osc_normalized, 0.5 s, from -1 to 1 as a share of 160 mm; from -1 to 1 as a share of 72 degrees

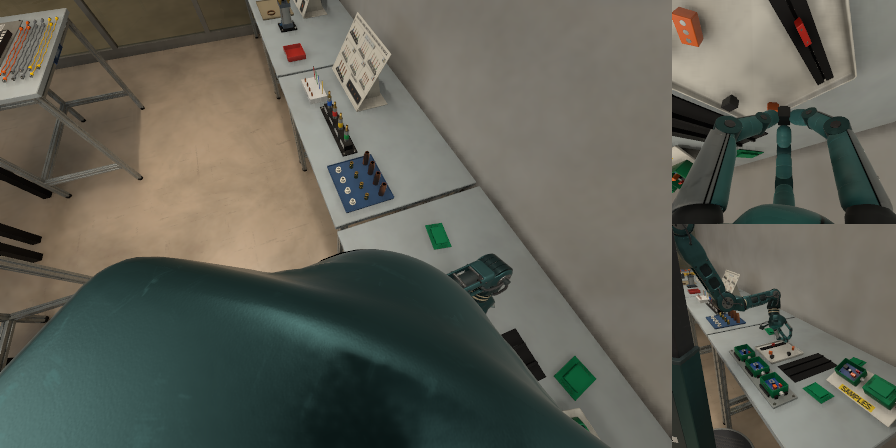R 363 -352 70, 19 -43 -88, 90 -27 33, 12, tips 0 -16 152, 14 8 152, -9 5 150. Base. Camera 86 26 859, 39 19 -90, 43 -90 0

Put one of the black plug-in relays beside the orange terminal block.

[-0.285, -0.010, 0.058, -0.045, -0.172, -0.422, 1.00, 0.000, 0.000, 0.000, 0.000, 0.000, 0.000, 0.000, 0.000, 0.000, 0.000, 0.000, 0.000]
